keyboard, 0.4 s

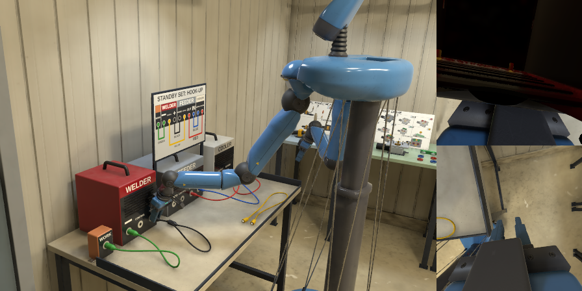R 511 730 2191, -30 94 17, 49 0 87, 26. L -263 811 1542, -34 92 20, 50 0 87, 20. Base. Camera 1713, 1 29 96, 100 -3 0

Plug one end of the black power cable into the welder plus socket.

L> d11 s7 x19 B 1 0 -0.2
